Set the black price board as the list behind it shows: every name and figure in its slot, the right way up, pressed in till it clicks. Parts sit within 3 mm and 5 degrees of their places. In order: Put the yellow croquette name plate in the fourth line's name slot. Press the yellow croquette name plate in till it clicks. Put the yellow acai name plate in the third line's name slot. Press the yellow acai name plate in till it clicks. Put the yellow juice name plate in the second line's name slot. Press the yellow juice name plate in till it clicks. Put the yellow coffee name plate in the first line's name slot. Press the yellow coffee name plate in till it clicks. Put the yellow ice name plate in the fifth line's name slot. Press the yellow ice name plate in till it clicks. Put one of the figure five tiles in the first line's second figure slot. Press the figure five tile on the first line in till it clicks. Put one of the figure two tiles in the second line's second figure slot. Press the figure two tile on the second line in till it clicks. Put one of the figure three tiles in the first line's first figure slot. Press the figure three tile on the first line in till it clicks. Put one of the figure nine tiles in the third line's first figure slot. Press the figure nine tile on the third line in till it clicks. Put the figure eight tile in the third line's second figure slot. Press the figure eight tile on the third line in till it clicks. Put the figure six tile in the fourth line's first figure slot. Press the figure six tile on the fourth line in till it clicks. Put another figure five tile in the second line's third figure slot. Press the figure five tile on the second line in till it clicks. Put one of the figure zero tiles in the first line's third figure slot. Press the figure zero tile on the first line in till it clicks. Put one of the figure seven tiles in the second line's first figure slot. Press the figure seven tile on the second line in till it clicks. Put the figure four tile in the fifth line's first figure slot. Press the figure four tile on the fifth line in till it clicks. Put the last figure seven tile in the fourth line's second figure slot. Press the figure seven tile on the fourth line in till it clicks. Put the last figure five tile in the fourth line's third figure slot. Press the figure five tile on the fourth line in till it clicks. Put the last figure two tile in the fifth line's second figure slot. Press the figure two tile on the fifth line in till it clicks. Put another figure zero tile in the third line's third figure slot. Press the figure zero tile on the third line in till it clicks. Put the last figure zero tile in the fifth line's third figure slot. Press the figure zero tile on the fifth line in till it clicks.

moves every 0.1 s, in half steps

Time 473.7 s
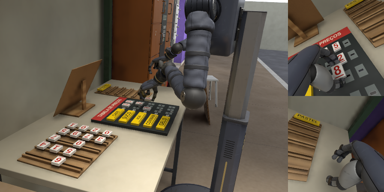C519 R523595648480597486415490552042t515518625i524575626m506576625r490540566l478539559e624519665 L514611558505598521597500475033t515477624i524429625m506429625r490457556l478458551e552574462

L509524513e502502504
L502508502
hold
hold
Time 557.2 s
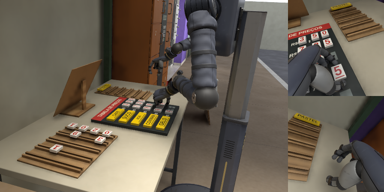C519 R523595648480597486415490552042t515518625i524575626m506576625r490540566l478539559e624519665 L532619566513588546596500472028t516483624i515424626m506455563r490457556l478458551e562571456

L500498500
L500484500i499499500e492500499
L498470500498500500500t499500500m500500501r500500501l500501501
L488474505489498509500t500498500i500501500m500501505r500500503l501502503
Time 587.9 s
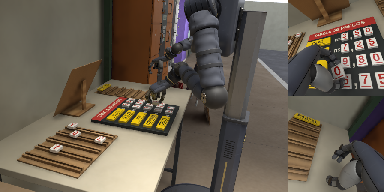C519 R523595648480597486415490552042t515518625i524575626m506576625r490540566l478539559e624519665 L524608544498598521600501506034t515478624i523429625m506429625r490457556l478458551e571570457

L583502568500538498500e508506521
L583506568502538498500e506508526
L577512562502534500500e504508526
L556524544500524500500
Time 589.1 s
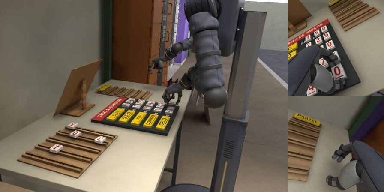C519 R523595648480597486415490552042t515518625i524575626m506576625r490540566l478539559e624519665 L547615562506598521596500472034t515478624i523429625m506429625r490457556l478458551e572572463

L498514502
L500514500
L500512498
L500510498
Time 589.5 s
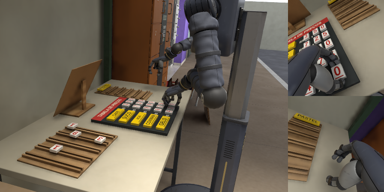C519 R523595648480597486415490552042t515518625i524575626m506576625r490540566l478539559e624519665 L547618562506598521596500472034t515478624i523429625m506429625r490457556l478458551e572572463

L500506500
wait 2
Lt501494499i500503499
Lt500498500i500501500m500501500
Lt500501500i500499500m500499500
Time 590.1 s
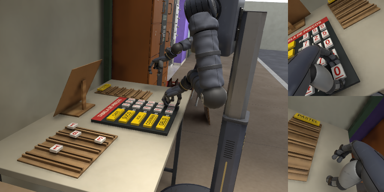C519 R523595648480597486415490552042t515518625i524575626m506576625r490540566l478539559e624519665 L547619562506598521596500472035t515479624i523429625m506429625r490457556l478458551e572572463

Lt500502500i500498500m500498500
Lt500503500i500497500m500496500
Lm500497500
hold
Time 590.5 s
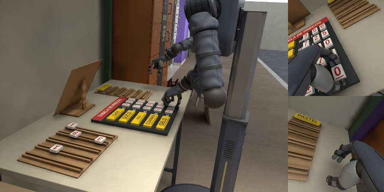C519 R523595648480597486415490552042t515518625i524575626m506576625r490540566l478539559e624519665 L547619562506598521596500472040t515482625i523426625m506427625r490457556l478458551e572572463

Lm500497500
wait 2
L498498500m500497501
L498484500
L496470500
L476476506503500510500i500499500m500501500r500502502l500501501
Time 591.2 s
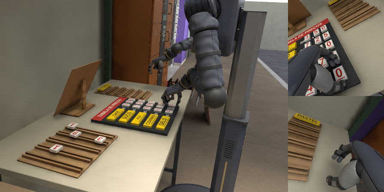C519 R523595648480597486415490552042t515518625i524575626m506576625r490540566l478539559e624519665 L546615562506598521596500472042t515482625i523426625m506424625r490457556l478458551e572572464

L459494509506500520500m500501500r501503504l500500503e476506500
L468512506r500501506l500501504
L488524501r500500505l501502506
L498528498500500502500t500499500r500500503
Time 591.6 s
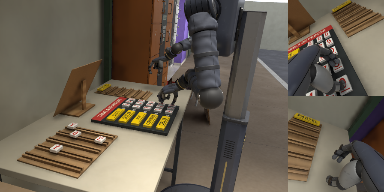C519 R523595648480597486415490552042t515518625i524575626m506576625r490540566l478539559e625519665 L540616564498597524596509472044t514483624i524425625m506425625r490459562l478460556e569573464

L500536496r500500502
L498538498t501498500r500500502l500500502
L496502502500500500500t501500501i500499500m500499500r500500502
L494500504
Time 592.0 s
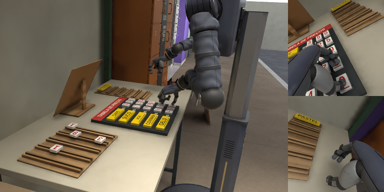C519 R524595647480597486415490552042t515518625i524575626m506576625r490540566l478539559e625519665 L541616563499597524596507472041t516481624i524425625m506424625r490460565l478461559e569573464

Lt499502501
Lr500500501l501500500
hold
hold
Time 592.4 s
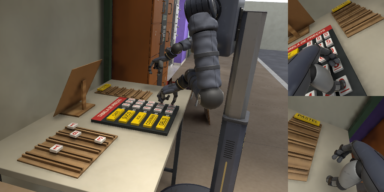C519 R524595647480597486415490552042t515518625i524575626m506576625r490540566l478539559e624519665 L540616564498597525596509472043t515482625i524424625m506424625r490460566l479461559e569573464

L500492500
L500472500
L500468500
L502484498
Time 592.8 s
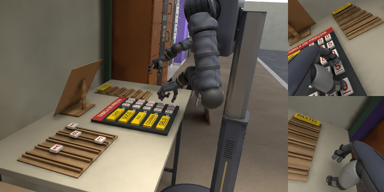C519 R523595648480597486415490552042t515518625i524575626m506576625r490540566l478539559e625519665 L540612564498597525596509472043t515482625i524424625m506424625r490460566l479461559e570573464

hold
hold
L494500500
L468492496500498500500t500509500i500491500m500491500
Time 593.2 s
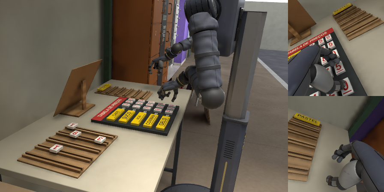C519 R523595648480597486415490552042t515518625i524575626m506576625r490540566l478539559e625519665 L540611564498597525596509472043t515482625i524424625m506424625r490460566l479461559e570573464

L437482491500496500500t500517500i500483500m500483500e462504499
L413474487500496500500t500524499i500476500m500477500e448506500
L398472484500494500500t500522498i500481500m500479500e444506500
L396472480500494500500i500489499e444504498
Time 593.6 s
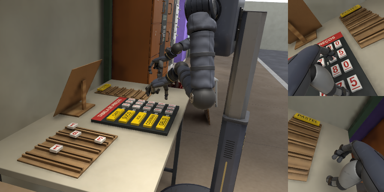C519 R523595648480597486415490552042t515518625i524575626m506576625r490540566l478539559e624519665 L522606562497597525597509476092t515506624i524399626m506400626r490460566l479461559e560574464

L400472472500492500500i500495499e443498492
L406472457500492500500
L411474445500492500500m500499500
L419478432500492500500
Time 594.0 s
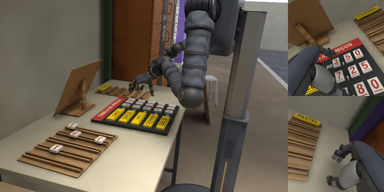C519 R523595648480597486415490552042t515518625i524575626m506576625r490540566l478539559e624519665 L501600553496597524598509481096t515512623i524396625m506394626r490460566l479461559e548573459

L426480421500490500500e463470441
L433480415500490500500e469462432
L437482413500490500500e474456428
L443484408500492502500e482450425
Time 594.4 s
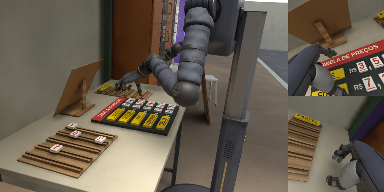C519 R523595648480597486415490552042t515518625i524575626m506576625r490540566l478539559e624519665 L486596535495597525599508488096t515512623i524396625m506394626r490460566l479461559e541565445

L447486406498492502500e486442423
L452488403498490500500e490436425
L454488401500490500500e496428426
L456490399500490500500e500422428
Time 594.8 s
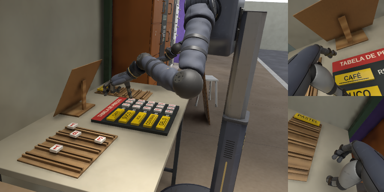C519 R523595648480597486415490552042t515518625i524575626m506576625r490540566l478539559e624519665 L475593513493597524599509495096t515512623i524396625m506394626r490460566l479461559e539550428

L460490401500490500500e503420436
L470490418500492500500e504432452
L477492440e506450467
L487496467498498500500e503474486
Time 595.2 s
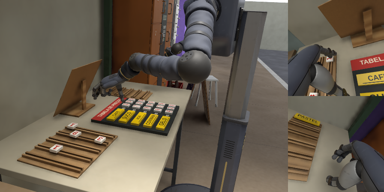C519 R523595647480597486415490552042t515518625i524575626m506576625r490540566l478539559e625519665 L468591495492597524600509500096t515512623i524396625m506394626r490460566l479461559e540535416

Le502492496
hold
hold
hold
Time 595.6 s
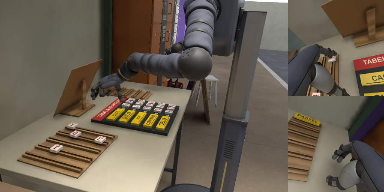C519 R523595648480597486415490552042t515518625i524575626m506576625r490540566l478539559e624519665 L467591494491597523600509500096t515512623i524396625m506394626r490460566l479461559e540534416

hold
hold
hold
hold
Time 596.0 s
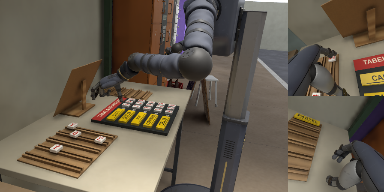C519 R523595648480597486415490552042t515518625i524575626m506576625r490540566l478539559e624519665 L467591494491597523600509500096t515512623i524396625m506394626r490460566l479461559e540534416

hold
hold
hold
hold
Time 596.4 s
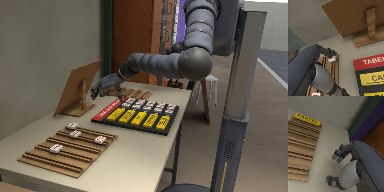C519 R523595648480597486415490552042t515518625i524575626m506576625r490540566l478539559e624519665 L467591494491597523600509500096t515512623i524396625m506394626r490460566l479461559e540534416

done
